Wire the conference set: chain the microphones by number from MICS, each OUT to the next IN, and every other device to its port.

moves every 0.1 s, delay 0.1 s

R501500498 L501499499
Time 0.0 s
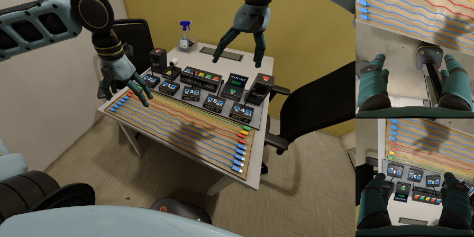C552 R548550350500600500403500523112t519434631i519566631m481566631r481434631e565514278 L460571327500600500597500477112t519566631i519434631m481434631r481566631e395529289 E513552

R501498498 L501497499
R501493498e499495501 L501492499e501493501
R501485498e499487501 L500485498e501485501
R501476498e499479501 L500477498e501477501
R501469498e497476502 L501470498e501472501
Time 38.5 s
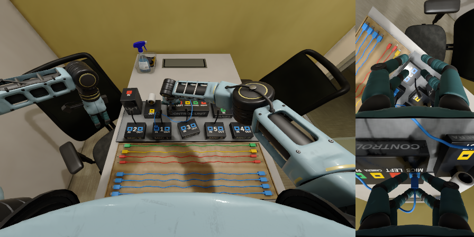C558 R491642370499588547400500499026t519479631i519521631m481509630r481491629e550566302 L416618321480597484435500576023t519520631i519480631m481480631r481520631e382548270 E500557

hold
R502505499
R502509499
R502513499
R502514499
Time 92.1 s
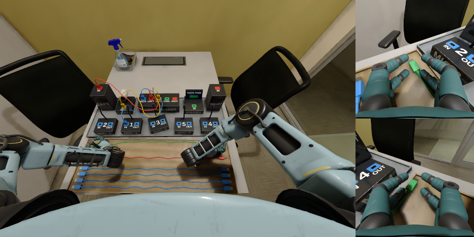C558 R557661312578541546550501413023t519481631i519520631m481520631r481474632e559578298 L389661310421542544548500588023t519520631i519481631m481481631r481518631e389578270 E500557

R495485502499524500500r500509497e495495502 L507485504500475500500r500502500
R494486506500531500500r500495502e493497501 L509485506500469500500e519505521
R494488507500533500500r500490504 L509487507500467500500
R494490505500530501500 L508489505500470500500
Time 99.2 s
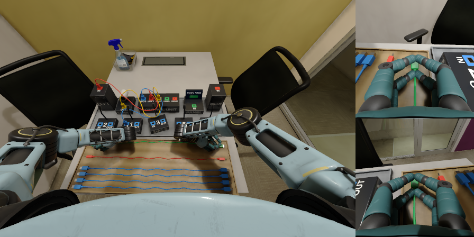C558 R554663311590542488487500401000t519492629i519508629m481506628r481494629e554585295 L391663312409542496496501600000t519507629i519495628m481496628r481506628e401584279 E500557

Ri500502501m500507502r500494502 Lm500490503r500507502
Rm500503501r500497501 Lm500498501r500503501
Rm500501500 L500499499i500499500m500502500r500499500
Rr500499500 Lm500503499r500499500
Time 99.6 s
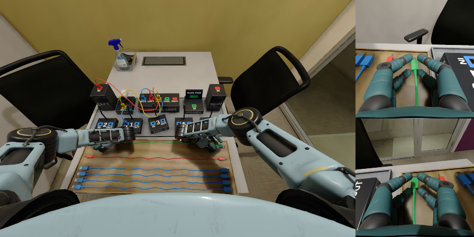C558 R555663311590542488487500401008t519488631i519512631m481514632r481486632e554585295 L390663312409542496496501600008t519512631i519488631m481484632r481514631e400584279 E500557

hold
Rm500499500
Rr500500499 Lm500502500
Rt500501500r500501500 Lt500499500i500501500m500501500r500498500
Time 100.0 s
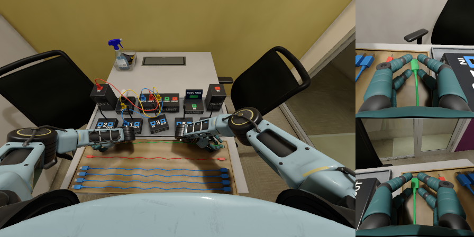C558 R555663311590542488487500401008t519488631i519512631m481514631r481486631e554585295 L389663312409542496496501600009t519512631i519488631m481487631r481513631e400584279 E500557

Rt500508497i500489496m500488495r500512495 Lt500494498i500509497m500509497r500490497
Rt500510496i500485494m500484493r500516494 Lr500490496
Rt500505498i500491497m500490496r500510496 Lt500495498i500508497m500508497
Rt500496501i500504502m500501501r500499501 Lt500502502i500496502m500500501r500501501
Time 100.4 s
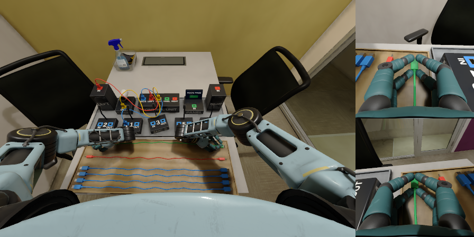C558 R555663311590542488487500401000t519493629i519506629m481509630r481491630e554585295 L389663312409542496496501600000t519508630i519493630m481490630r481509631e400584279 E500557

Rt500496502r500498502 Lt500503502r500502501
Lt500502501
Rm500501501
hold
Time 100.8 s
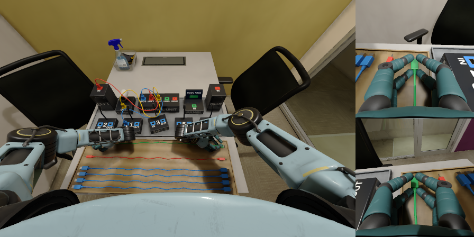C558 R555663311590542488487500401004t519489631i519509631m481511631r481489631e554585295 L389663312409542496496501600004t519510631i519490631m481489631r481511631e400584279 E500557

Rm500500501
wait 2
L500499500
Rm500499500
hold
Rm500499499
hold
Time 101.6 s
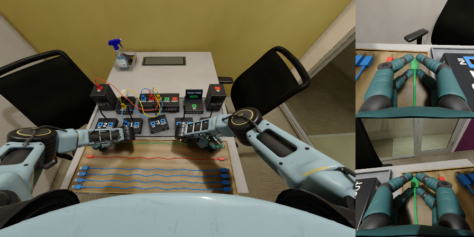C558 R555663311590542488487500401004t519489631i519510631m481511632r481489632e554585295 L389663312409542496496501600004t519510631i519490631m481489631r481511631e400584279 E500557

hold
Rr500501499 Lt500511500i500489500m500501500r500484491
Lm500516491r500478488
Rm500499499 Lr500476486
Lr500477486
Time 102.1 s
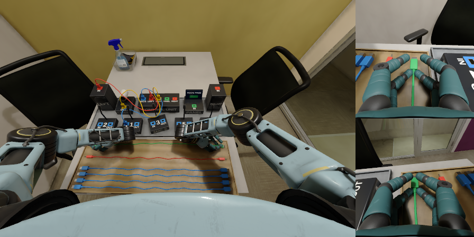C558 R555663311590542488487500401004t519489631i519510631m481511631r481489631e554585295 L389663312409542496496501600022t519519631i519481632m481489631r481506629e400584279 E500557

Lr500477485
hold
Lr500478486
Lm500518491
Rr500501500
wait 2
Rt500490500i500511501m500483491r500516491
Rm500483490r500517490
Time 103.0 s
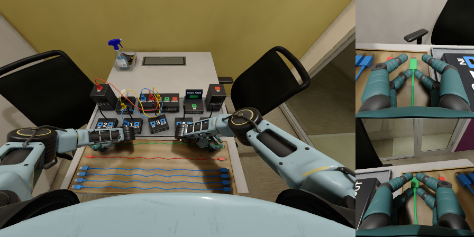C558 R555663311590542488487500401004t519489631i519510631m481511631r481489631e554585295 L389663312409542496496501600026t519521631i519479631m481488631r481505629e400584279 E500557

Ri500509500r500515491
Rm500485492
Rr500514493
Rt500499500
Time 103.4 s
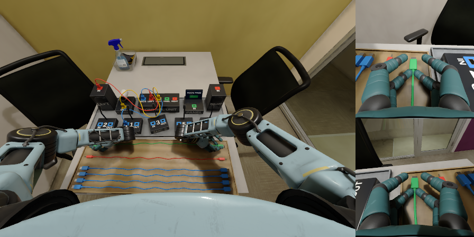C558 R555663311590542488487500401025t519479631i519520631m481509629r481491629e554585295 L389663312409542496496501600026t519521631i519479631m481488631r481505629e400584279 E500557

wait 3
R501495500500501501500 L501493499
R500489500500502503500 L501485499
R500481500501505505500 L501472499501498498500
R499472500502507507500 L501461499501495496500
